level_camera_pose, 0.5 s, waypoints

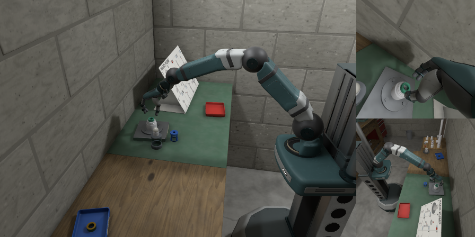R -135 688 1195, -3 100 2, -92 -4 39, 44, tips 15 17 124, 21 76 125, 4 76 126. Base. Camera 1572, 0 52 85, 100 0 0
R466672549497600502408496539044t500500500i500500500m500500500 B500500500

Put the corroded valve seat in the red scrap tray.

R466679549497600502408496539035t500504500i500497500m500498500
